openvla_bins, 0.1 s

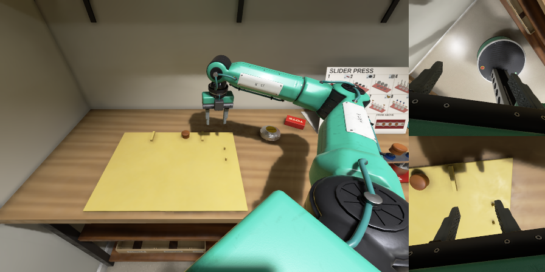R 48 -62 688, 0 74 67, 100 -5 7, 58. L -460 196 93, 0 75 66, 80 -40 46, 110. Base. Head -37 42. Camera 537, 0 -75 -67

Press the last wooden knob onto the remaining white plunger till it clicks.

110 129 135 128 124 125 133 128 128 128 128 128 128 255 128 128 128 128 128
